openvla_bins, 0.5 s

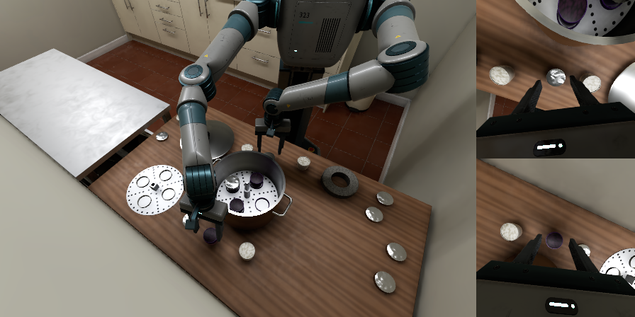R -99 241 707, -2 72 69, -94 -25 23, 72. L 134 -34 931, 4 60 80, -100 -4 7, 74. Base. Camera 1586, -4 -60 -80

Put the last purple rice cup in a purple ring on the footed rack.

131 142 150 128 128 128 143 128 128 128 128 128 128 147 128 128 128
